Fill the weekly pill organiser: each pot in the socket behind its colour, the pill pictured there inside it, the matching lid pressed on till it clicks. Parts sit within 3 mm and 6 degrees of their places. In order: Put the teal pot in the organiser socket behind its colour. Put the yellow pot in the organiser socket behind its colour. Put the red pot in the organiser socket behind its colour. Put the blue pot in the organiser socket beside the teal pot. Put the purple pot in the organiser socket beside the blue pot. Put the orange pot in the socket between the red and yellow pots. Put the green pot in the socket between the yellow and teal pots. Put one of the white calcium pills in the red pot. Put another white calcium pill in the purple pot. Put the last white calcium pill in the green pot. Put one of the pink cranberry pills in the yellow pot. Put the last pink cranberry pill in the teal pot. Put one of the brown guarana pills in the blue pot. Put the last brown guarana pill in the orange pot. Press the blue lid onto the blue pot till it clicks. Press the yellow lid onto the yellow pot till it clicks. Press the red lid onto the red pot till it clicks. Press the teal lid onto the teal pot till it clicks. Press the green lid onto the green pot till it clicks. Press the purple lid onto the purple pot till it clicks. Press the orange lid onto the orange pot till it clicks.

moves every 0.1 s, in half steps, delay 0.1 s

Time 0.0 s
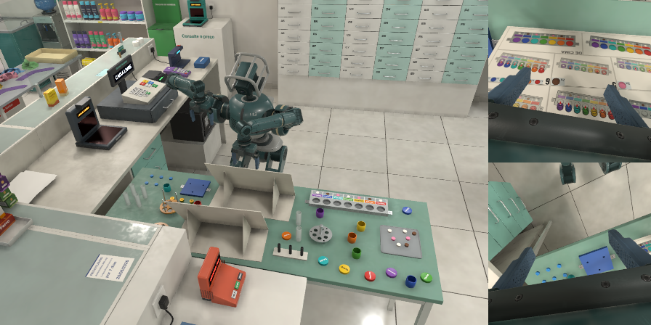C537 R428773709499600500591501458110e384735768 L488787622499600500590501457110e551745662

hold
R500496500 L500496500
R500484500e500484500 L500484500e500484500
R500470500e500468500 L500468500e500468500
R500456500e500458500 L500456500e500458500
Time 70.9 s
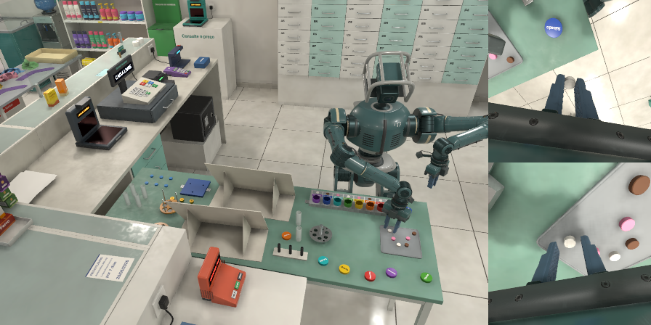C537 R653835551487598486572500430034e595750582 L701797581500600500580500560017e771731605

R500506500
hold
hold
R500500500500500500481
hold
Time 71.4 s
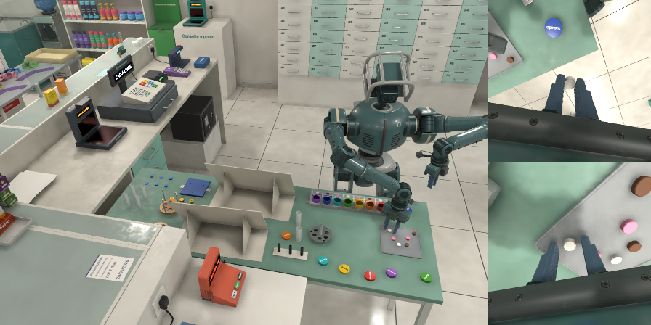C537 R653836551487598486572500430034e596751582 L701797581500600500580500560017e771731605

hold
hold
hold
hold
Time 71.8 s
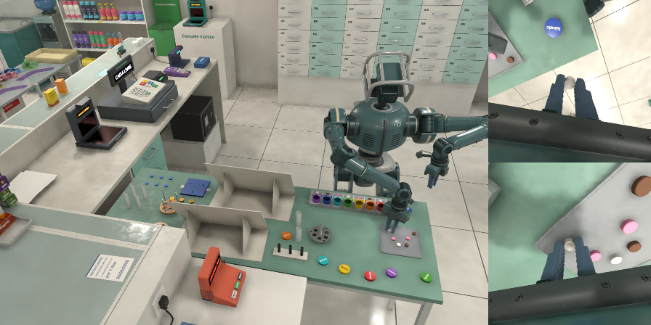C537 R653836551487598486572500430017e596751582 L701797581500600500580500560017e771731605

R500500500500500500497
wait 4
R500486500
R496470502500504500500
R477452514500516500500e477460508
R457444530500528500500
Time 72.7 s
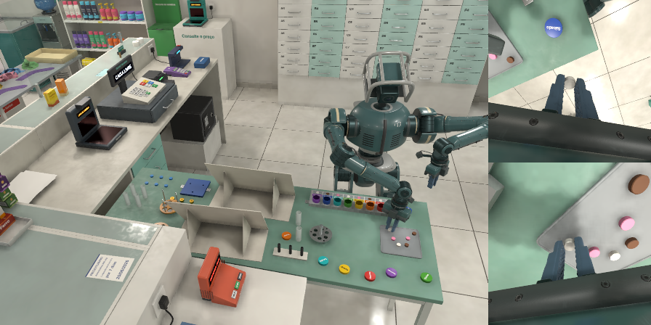C537 R653833551486598486571500430017e595749582 L701797581500600500580500560017e771731605

R438452544500534500500 L500498500
R426468553502536500500
R421480555502536500500
R419486556502536500500 L496502500
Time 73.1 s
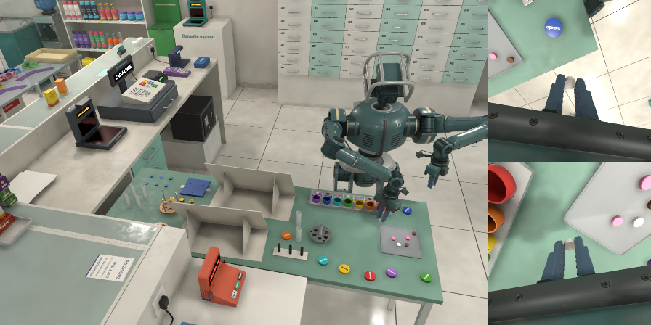C537 R641824559484598489554500416017e583740586 L701797581500600500580500560017e771731605

R419490558502536500500 L472514503
R419494558502536500500 L442528503
R417496558500536502500e429484541 L418540505e428484436
R417500558500536502500e430486546 L408546506500500502500e412486432
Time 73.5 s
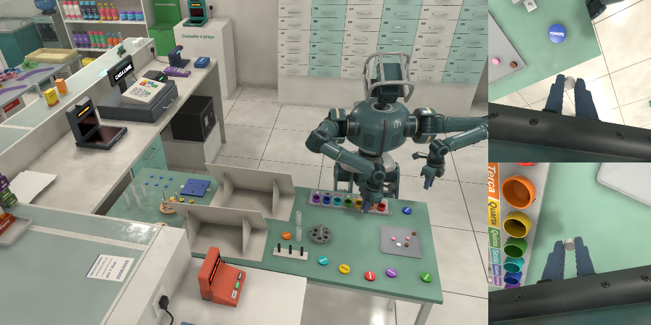C537 R624821571482598494530500405017e567736593 L695800581501600500580499560017e766730600

R419500558502536500500e428492553 L404548507
R421500557502536500500 L402548507
R419500558502536500500 L400550507
R421500557502534500500e418530574 L402550509
